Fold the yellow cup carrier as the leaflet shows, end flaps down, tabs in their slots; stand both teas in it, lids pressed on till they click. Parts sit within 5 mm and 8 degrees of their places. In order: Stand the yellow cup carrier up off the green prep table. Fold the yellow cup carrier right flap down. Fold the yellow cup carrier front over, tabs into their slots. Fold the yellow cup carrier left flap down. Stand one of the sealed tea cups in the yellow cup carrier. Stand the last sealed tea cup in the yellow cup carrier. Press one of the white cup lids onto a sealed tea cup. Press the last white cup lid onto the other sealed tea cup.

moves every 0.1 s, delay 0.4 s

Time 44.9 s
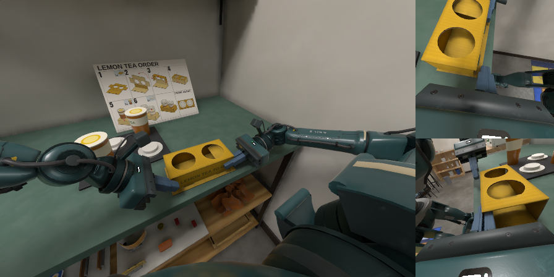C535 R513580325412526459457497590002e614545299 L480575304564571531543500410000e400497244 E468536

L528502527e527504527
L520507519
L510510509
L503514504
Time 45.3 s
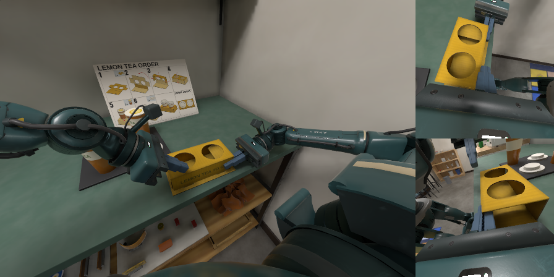C535 R512581325412526459457497590002e613545299 L488566310564571531543500410000e406491244 E468536

L500515501
L500512500
R500503501501500498512 L500507500
L500506500
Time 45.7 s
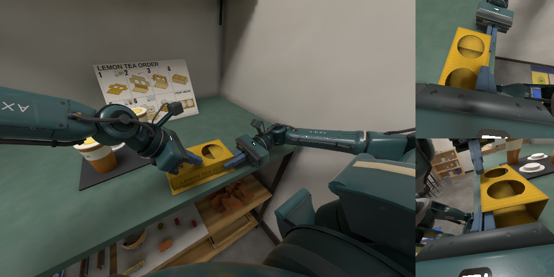C535 R512580325412526459457497590002e613545299 L495568317564571531543500410000e415493253 E468536

R499501501
hold
R499500502500501499500
R502503503502501494500
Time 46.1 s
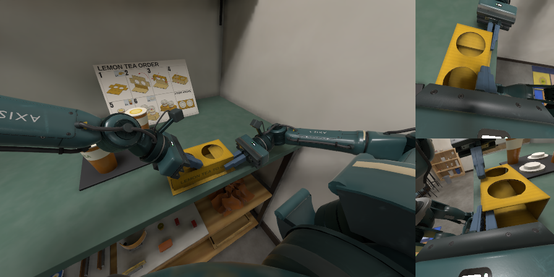C535 R513581326413527459457497590006e613545299 L495572318564570532544501410000e414496255 E468536

R507505505504501488500
R517504510505501486500
R526501514506501486500
R533495514505501487500
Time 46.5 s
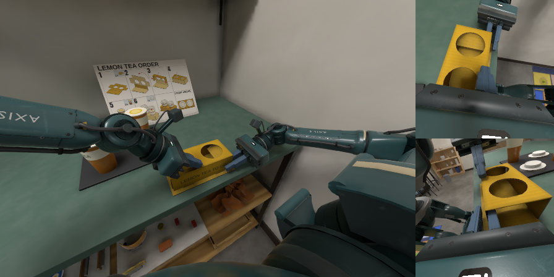C535 R513581325414529459457498590014e613545299 L495572318564570532544501410000e414496255 E468536

R535489510504501490500 L500504497
R534479503503501494500 L500495498
R532471497501500498500e508510478 L500484498
R524475494 L500475500
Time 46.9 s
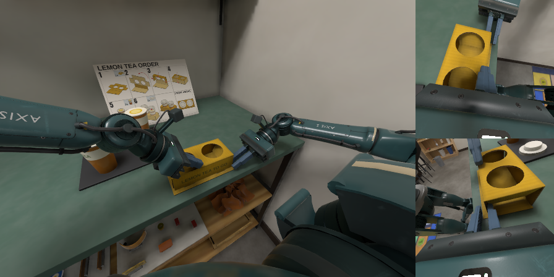C535 R521582329421549463457499590014e615545296 L495572318564570532544501410000e414496255 E468536

R515484496 L500475500
R507492498 L499485500
hold
L500500500
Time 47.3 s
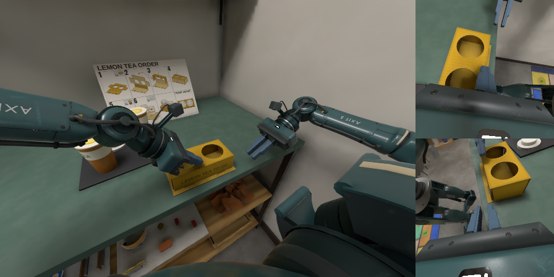C535 R535573330425556465458499591014e618548288 L495567317564570531544500410000e415494253 E468536

hold
B500500499
B500501493
B500502481
R500500500 L500500500 B500504466
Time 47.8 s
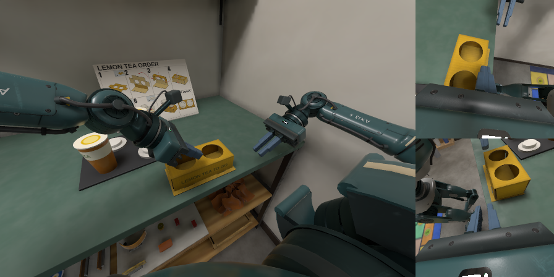C535 R538570329425556465457500591014e619549285 L495562317564571531544500410000e415491250 E468536

B500506453
B500507442
B501508435
B501509429
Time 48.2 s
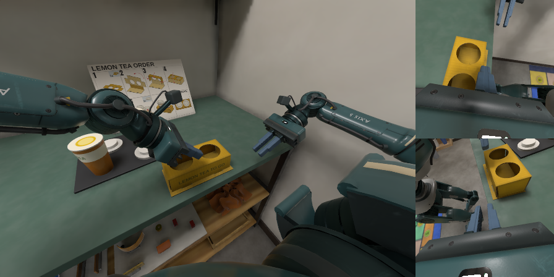C535 R538570329425556465457500590014e618549287 L495562317564571531543500410000e415491249 E468536

B501509427
B500509426
B500509428
B501509434
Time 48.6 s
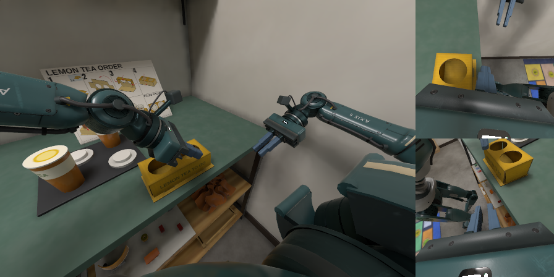C535 R538570329425556465457500591014e617549289 L495562317564571531543500410000e414491248 E468536

B501508441
B500506452
B500504465
B500502478
